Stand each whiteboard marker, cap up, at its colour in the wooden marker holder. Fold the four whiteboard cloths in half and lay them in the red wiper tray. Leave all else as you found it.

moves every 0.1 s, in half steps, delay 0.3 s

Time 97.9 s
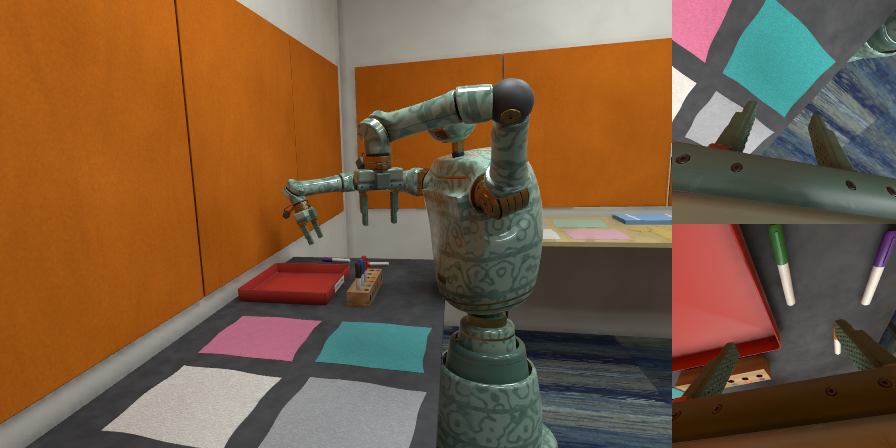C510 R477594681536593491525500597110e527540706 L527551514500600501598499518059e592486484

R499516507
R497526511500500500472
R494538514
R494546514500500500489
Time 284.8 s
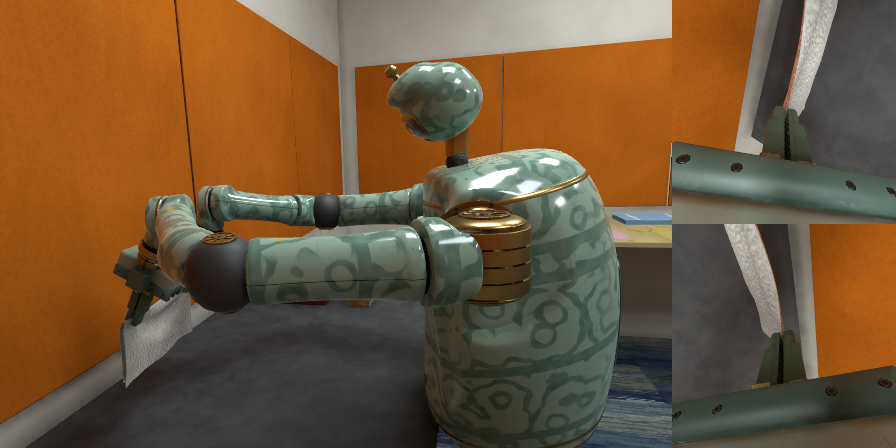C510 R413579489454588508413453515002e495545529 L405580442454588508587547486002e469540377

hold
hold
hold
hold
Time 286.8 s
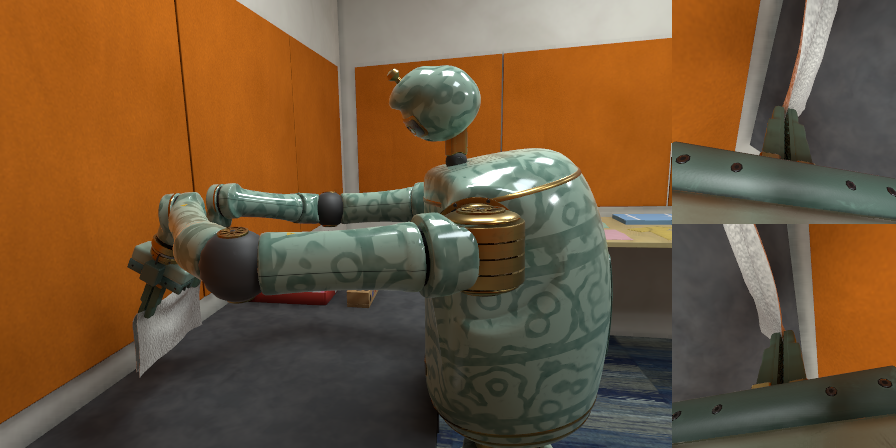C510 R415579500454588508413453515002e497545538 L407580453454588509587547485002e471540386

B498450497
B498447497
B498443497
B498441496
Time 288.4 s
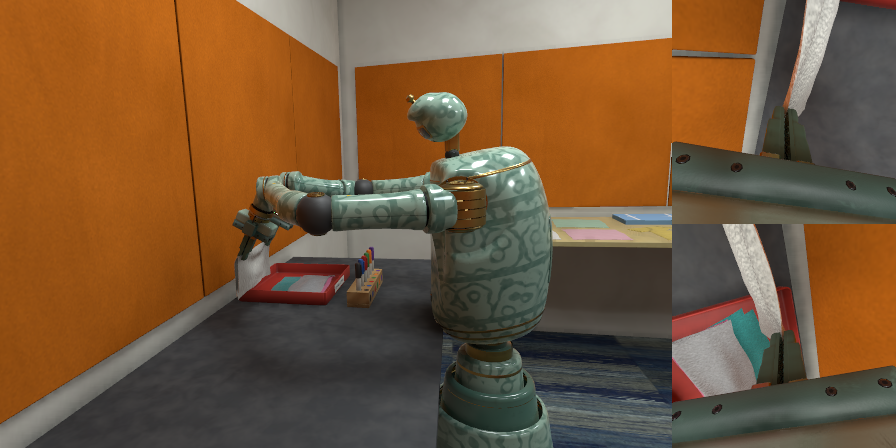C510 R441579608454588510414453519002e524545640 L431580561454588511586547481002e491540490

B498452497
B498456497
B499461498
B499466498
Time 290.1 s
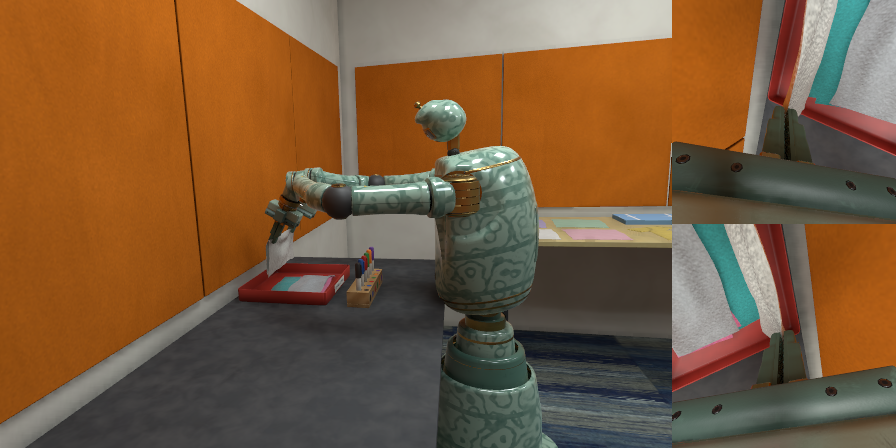C510 R455579657455588511414453521002e539545691 L444580610455588512586547480002e503540541

R486504509503500506500 L486504509501500507500
R480506509503500508500 L479506510501500510500
R476508510503500511500 L475508511503500511500
R475510511503498511500 L475510511503500511500
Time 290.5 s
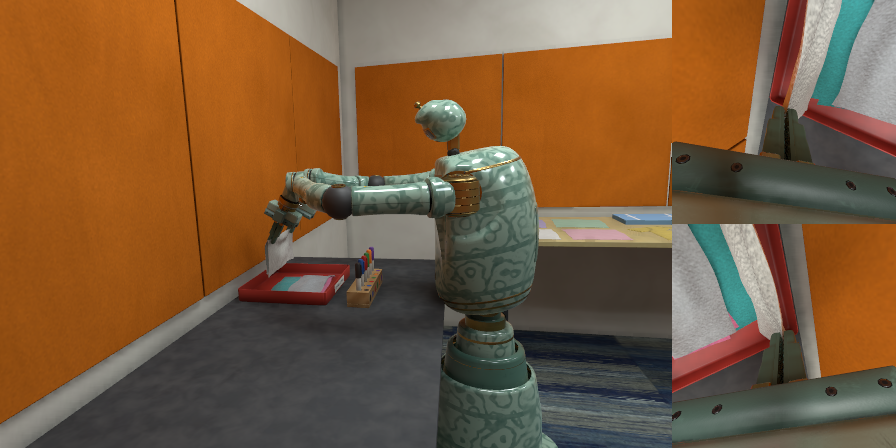C510 R454580658454588511415452521002e539545691 L443580611454588512585548480002e503540542

R475512511503498511500 L475512511501500510500
R475514509501500510500 L476514510501500510500
R476516507501500510500 L477516509503500508500
R477516506503500508500 L477516509503500508500
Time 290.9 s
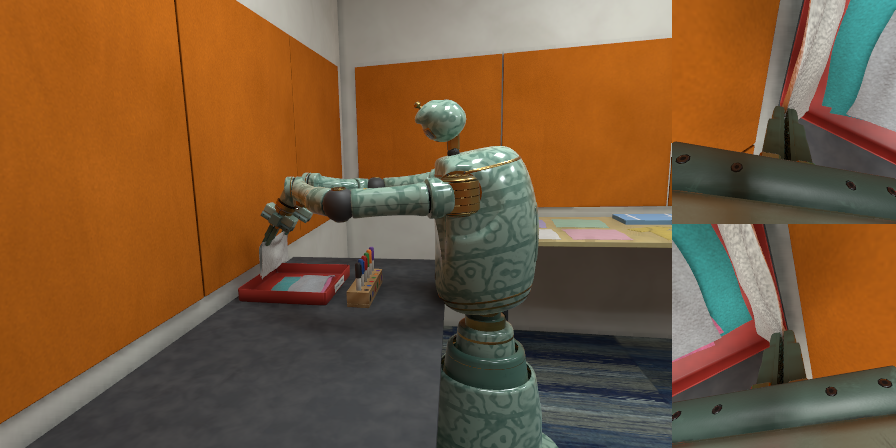C510 R448582660447584513418446520003e539547690 L437582613447584513581555480002e503543545

R480518506503500508500 L479518507503500508500
R480520506501500507500 L480520506503500508500
R480520503501500507500 L482520504501500507500
R483522503501500507500 L483522503501500507500
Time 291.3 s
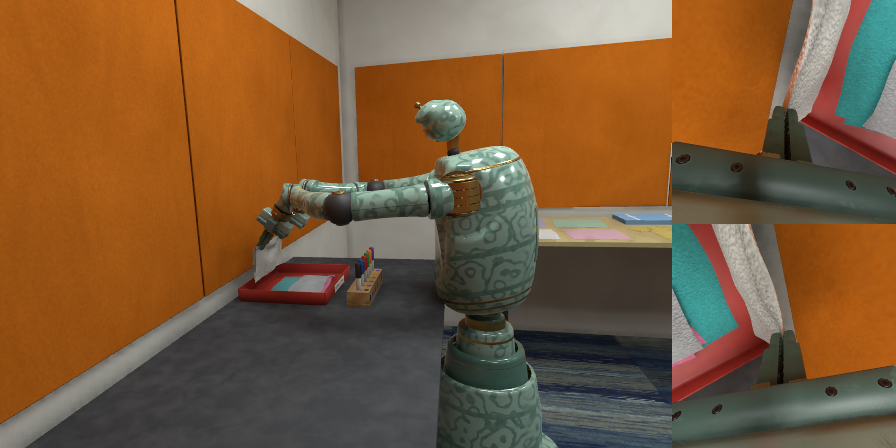C510 R443586662442580514422440519003e538550688 L431586615442580514578560481002e504546548

R487524504500500506500 L486524503
R493526501 L494526503501500504500
R501526499501500501500 L501526501
R513524496 L511524497
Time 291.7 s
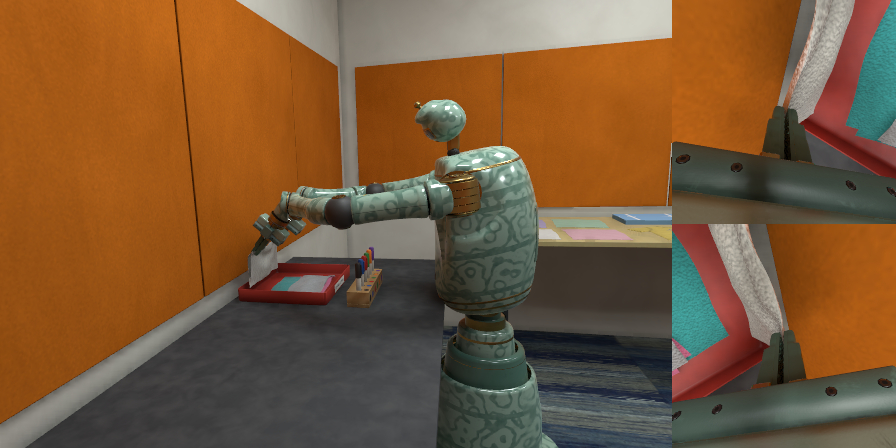C510 R438591663438577515426436518003e538553686 L427591616437577515574564482002e505549551

R520522494 L520522494
R523520494 L523520494
R524520496 L523520494
R524522496 L523522494500500497500
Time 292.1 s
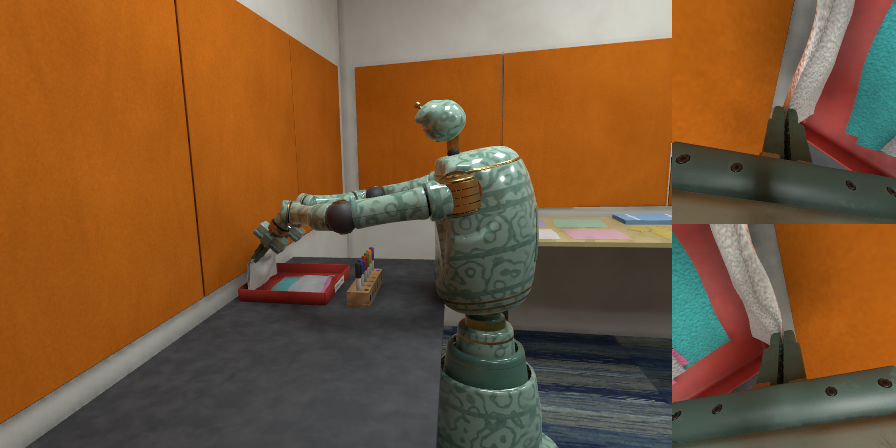C510 R438597663437576516426435518003e538556686 L427598616436575515573566482002e505552551

R524520496499500499500 L524522493
R523520494499500496500 L524520493499500496500
R524520493499500496500 L525520494499500496500
R525520494499500496500 L525520494499500496500e500502489
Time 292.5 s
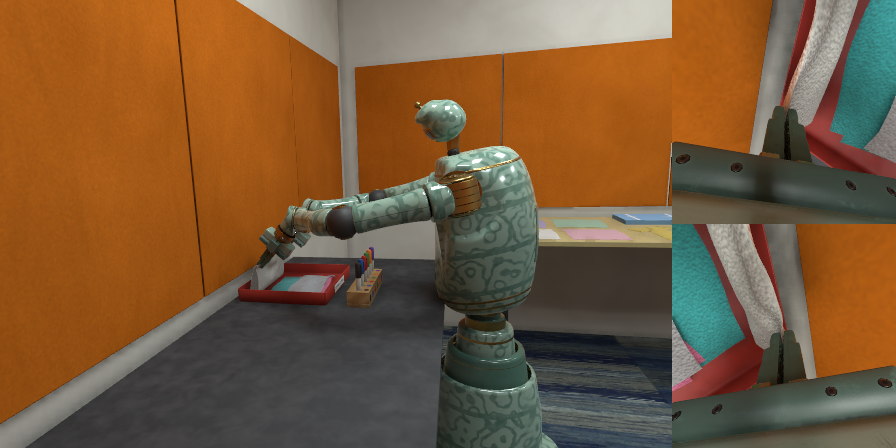C510 R443602662436576516427435518003e541559689 L431603615436576515574565482002e505555547

R525520494499500493500 L524520493499500493500
R525520494499500493500 L524518493499500493500
R525520494499500496500 L525520494499500496500
R524520496499500496500e507504510 L525520494499500496500
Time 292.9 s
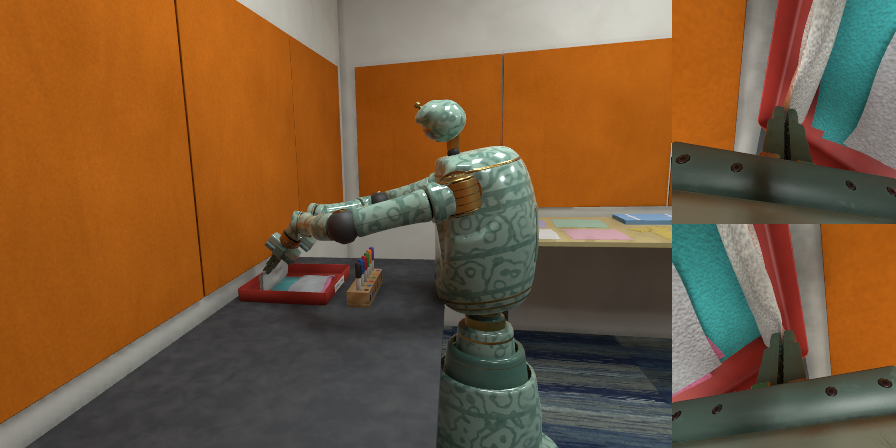C510 R448607661439578515425437518003e543562692 L437608614439578515575563482002e505557544

R525520494499500493500 L525522494499500493500
R524520493 L524520493499500493500
R524522493499500496500 L525520494499500496500
R525522494499500493500 L525522494499500496500
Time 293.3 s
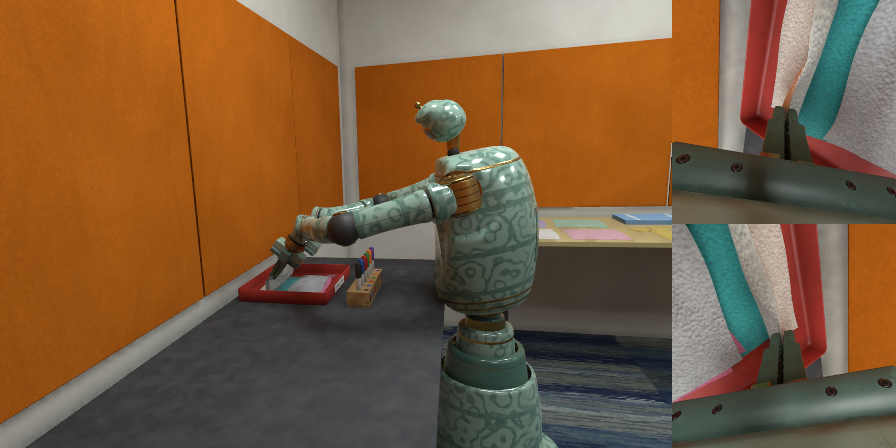C510 R453612660442580514422440519002e545564694 L442612613442580514578560481002e506559541

R524518496499500493500 L523520494499500493500
R521516496499500496500 L520516494
R516514496499500496500 L517512497499500496500
R511508497 L511508497
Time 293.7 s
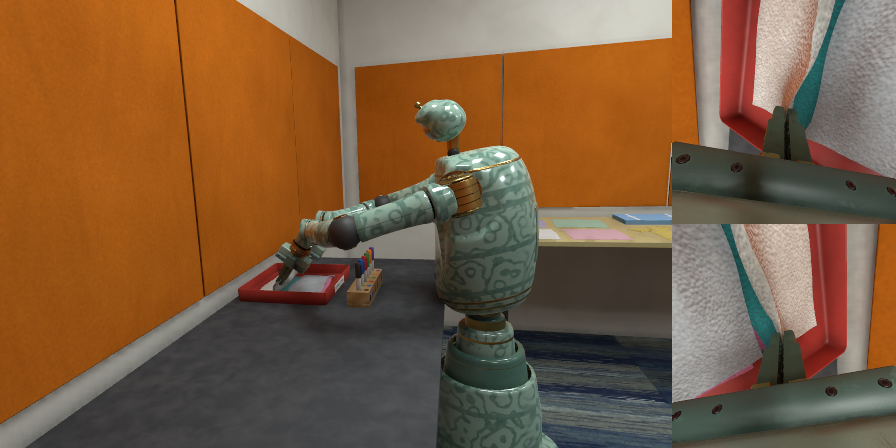C510 R459616658446583513419444520002e546566695 L447617612445583513580556481002e506561540

R507504499 L507504499
hold
hold
L500500500
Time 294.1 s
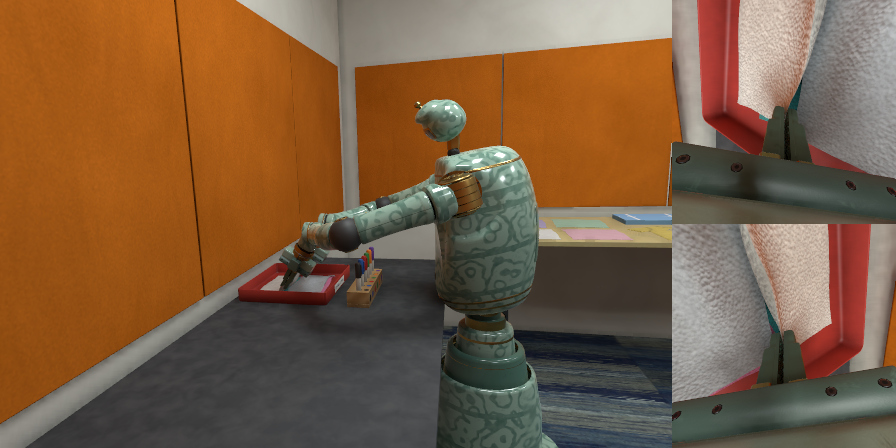C510 R462620658448585513418447520002e547567696 L451620611448585512582553480002e507562539

hold
hold
R501498499500500500510 L501496499500500500510
R501496499500500500522 L501496499500500500522
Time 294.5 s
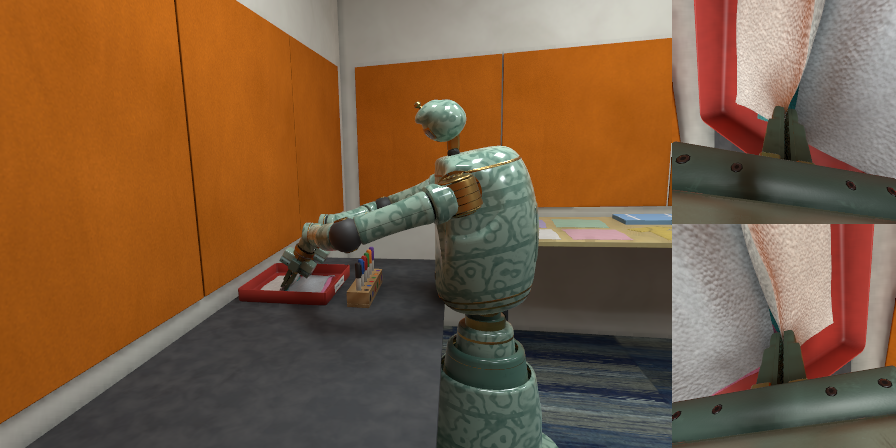C510 R462620658448585513418447520002e547567696 L451621611448585512582553480002e507562539

R501494499 L503494500
R503492500 L503492500
R506488500 L504488499
R507486499 L507486499
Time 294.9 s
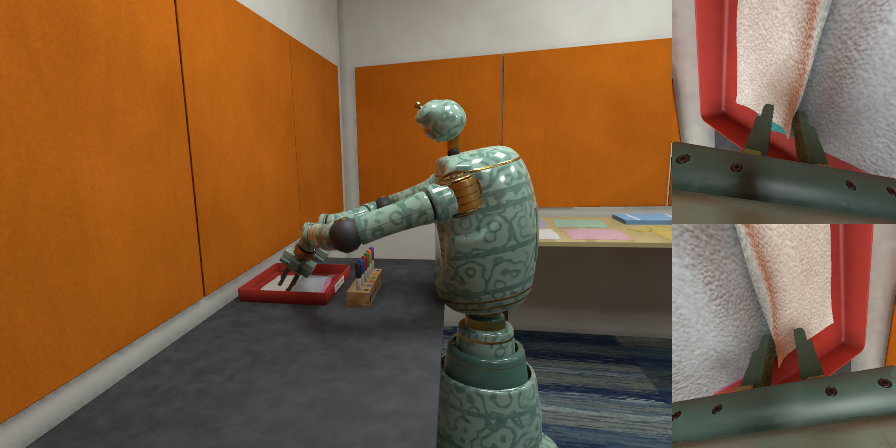C510 R463620657449585513418447520024e547567696 L451620611448585512582553480024e507562538

R510480499 L511480497
R513472496500500500506 L514472497500500500505
R516464496 L516464496
R518456496500500500511 L520458494500500500514
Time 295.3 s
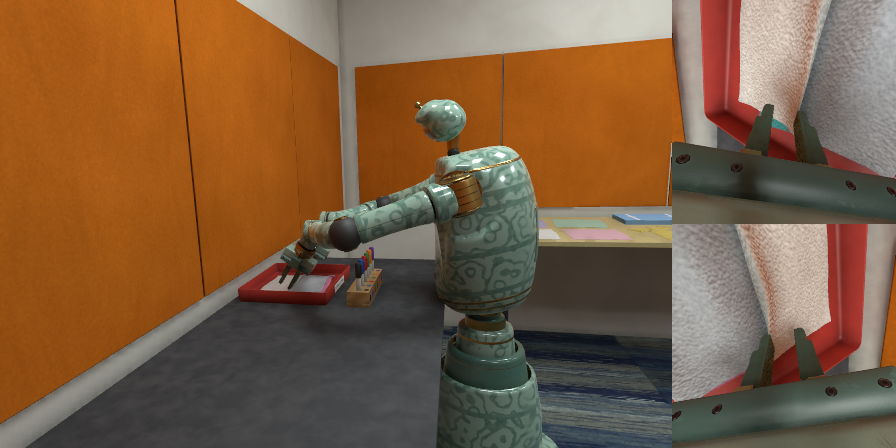C510 R464617657449585513418447520024e548566697 L452618610448585512582553480024e506561538

R521446496 L523448494
R523440494500500500516 L523440494500500500516
R520436494 L520434494e493458490
R518434496500500500514 L517434494499500499514
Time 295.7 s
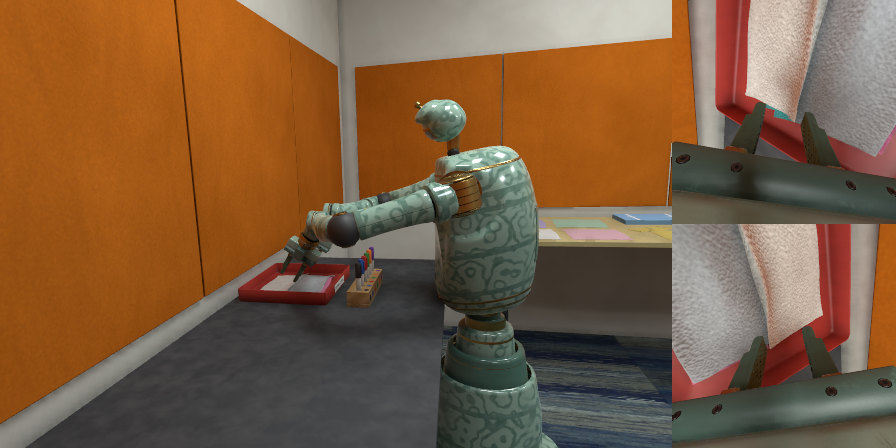C510 R467608656448585512418447520042e548563699 L456609610448585513582553480041e506558535

R514440497 L516440496
R511448497501500499508e496464507 L511448497500500500508
R508462497 L508464497
R507474499 L507474499
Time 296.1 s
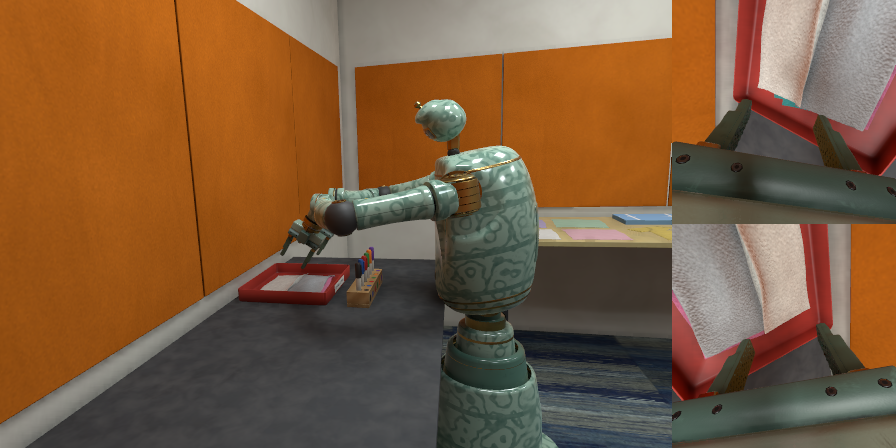C510 R472594655448584512418446520072e548557703 L460595609448585513582553480071e504549532

L503486500
R501496501
R500498500
hold
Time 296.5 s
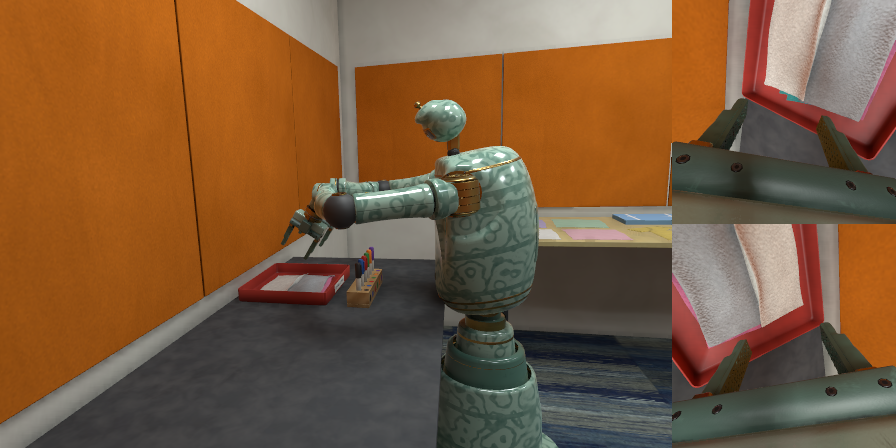C510 R473587655448585513417447519080e547551704 L462588608448585513582553480079e504545531

hold
hold
R503496503499500499503 L504496496499500499503
R507492507499500499510 L506490492499500496510
R516484513499500496500 L508482483499500496500
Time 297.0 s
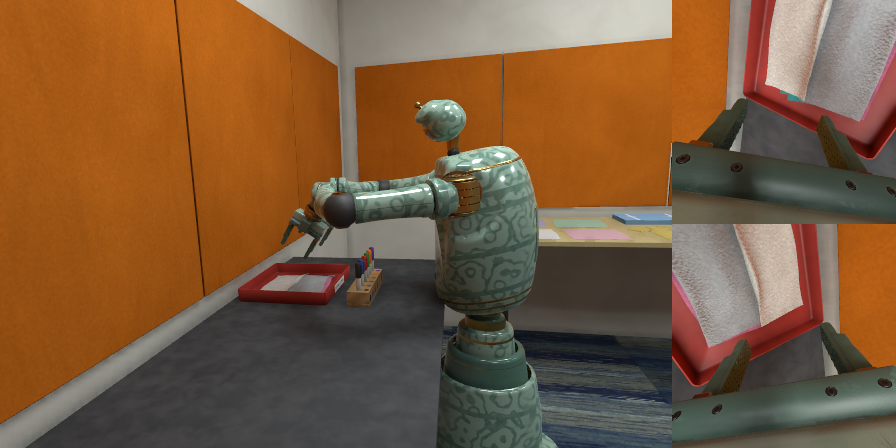C510 R473587655449585513417447519080e547551704 L462588608448585513582553480079e504544531

R523476520499500493512 L511476475499498493512
R530470527497500489500 L515468465499498490500
R537466534497498486507 L521462456496500487508
R540466537497498486500 L523464449494500486500
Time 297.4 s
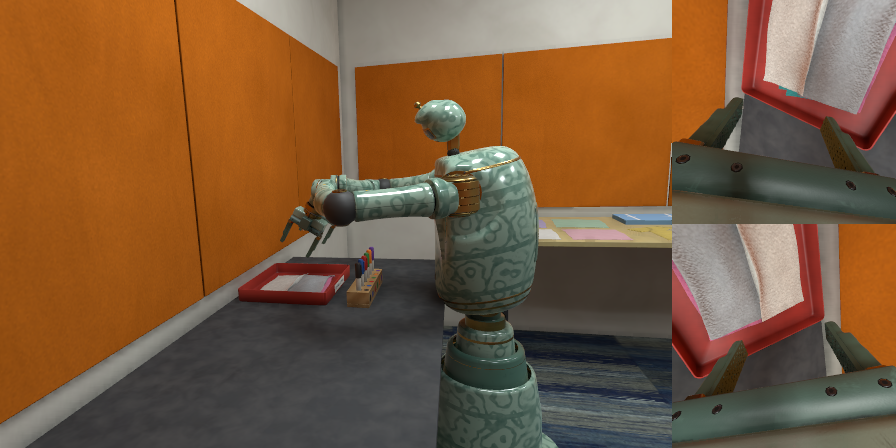C510 R475584657451586512416449520101e548549705 L463585605451586512584551480101e504543529

R544468538497500486500 L523468446497498486500
R547476541497500486500 L522476443496498484500
R547482544496500484500 L525482441496500484500
R548486545496500484500 L524486439496500484500
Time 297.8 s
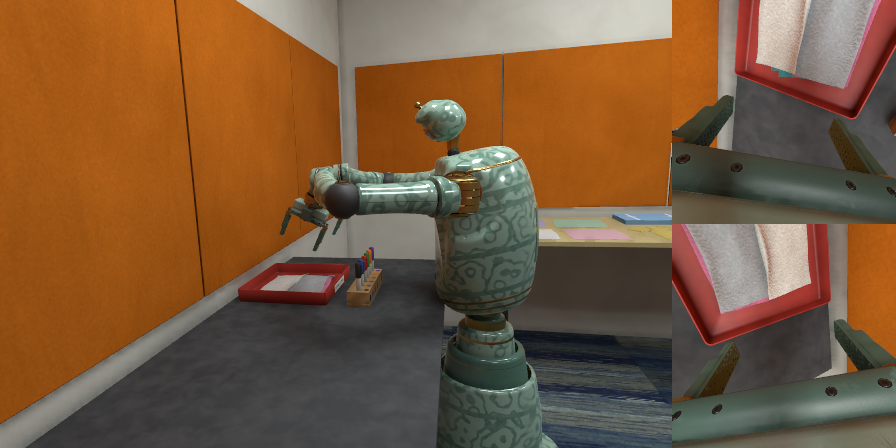C510 R483577665459591509411458520109e553544711 L468577596459591510588542479109e505537522

R550488544497500483500 L524486439496500484500
R550490544497500483500 L525488438494500486500
R548490545497500486500 L524490436494498486500
R551490545497502486500 L524492436496500484500
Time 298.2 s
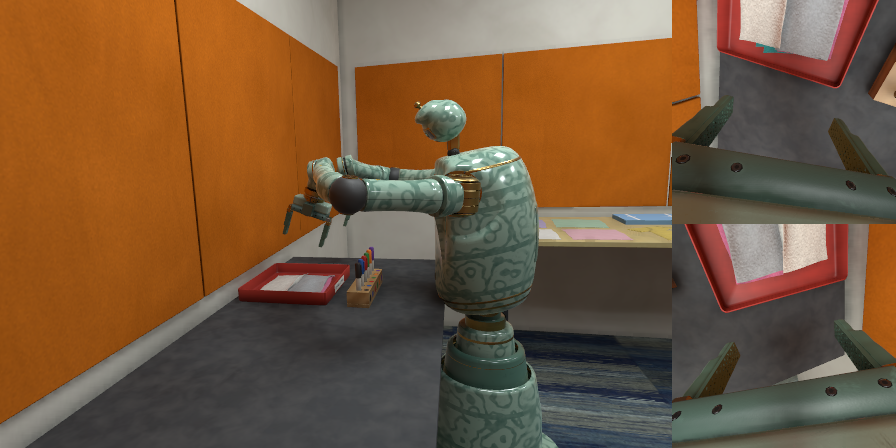C510 R494574675469595507407469521109e561539719 L473574583470595508593531479109e509533512

R551492545497502486500 L524494439496500484500
R550494544497500486500 L522494438496500487500
R548496542497500486500 L522496438496500487500
R541496535499500487500 L520498446496498487500
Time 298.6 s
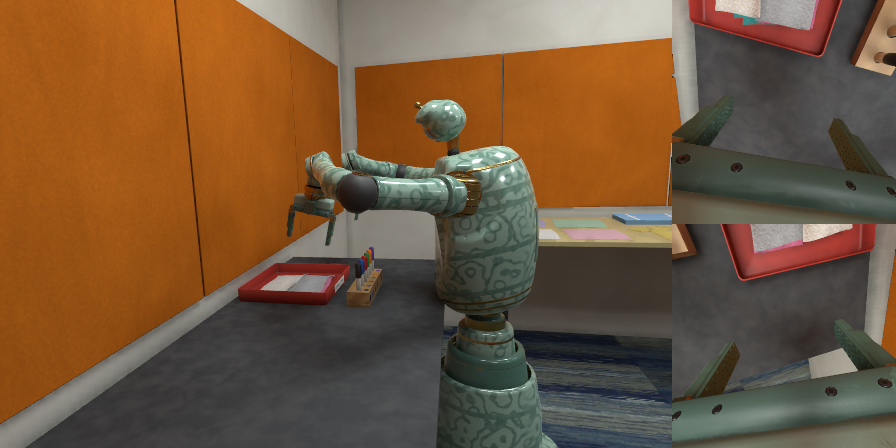C510 R505571684480598504405479522109e570536725 L478571569480598505595521478109e514531502

R531498528499500490500 L514498460497500492500
R520500520499500493500 L510498473497500494500
R513500513 L507498484499500496500
L503500492
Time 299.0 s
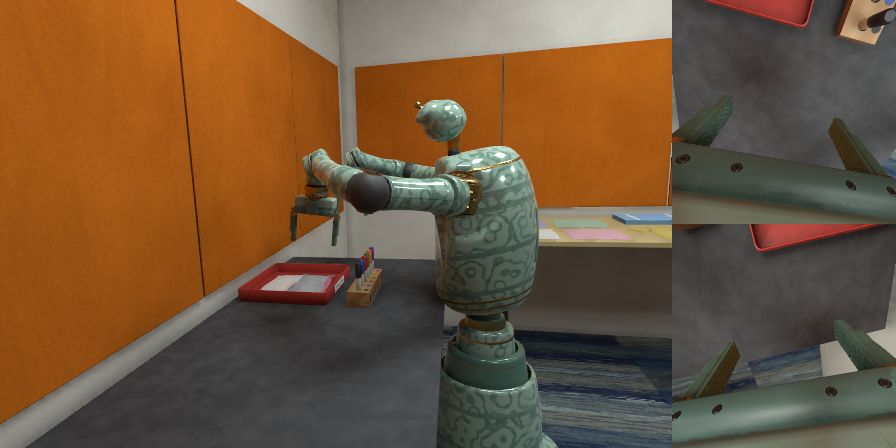C510 R514571693489599502403489522109e578535729 L483571557489599503597511478109e520530493

R503498500
hold
hold
hold
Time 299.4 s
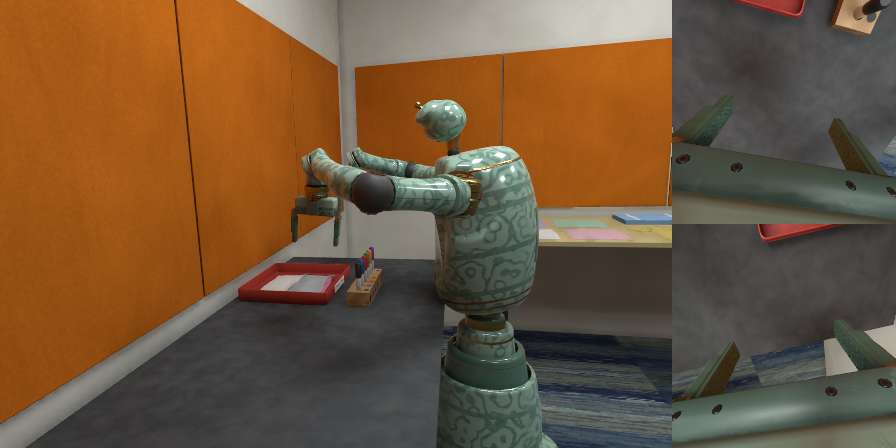C510 R516571696491600502403491522109e581535731 L484571554491600502597509478109e522530491

hold
hold
hold
hold
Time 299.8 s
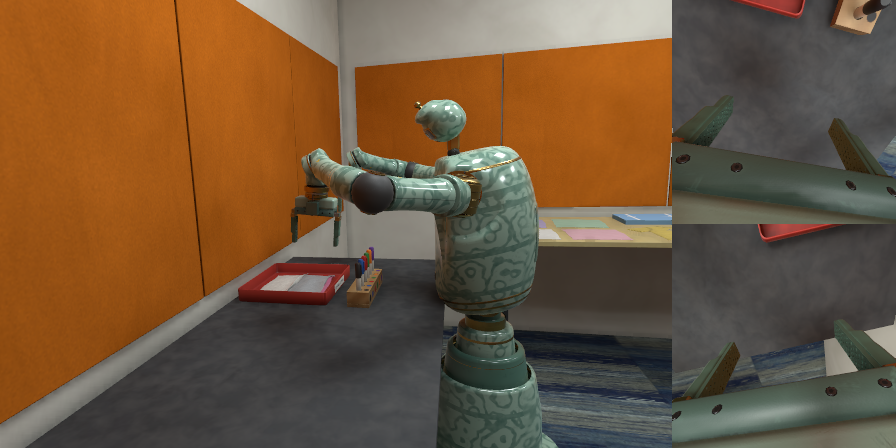C510 R516571695491600502403491522109e581535731 L484571554491600502597509478109e522530491

hold
hold
hold
hold
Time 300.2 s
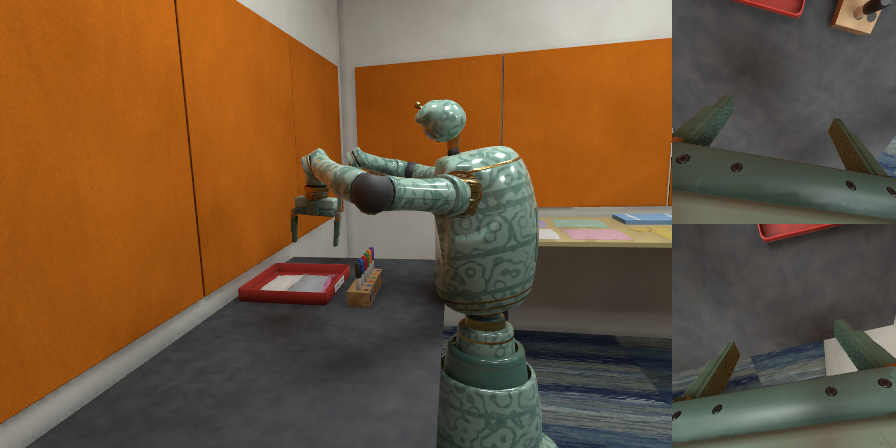C510 R516571695491600502403491522109e581535731 L484571554491600502597509478109e522530491

done
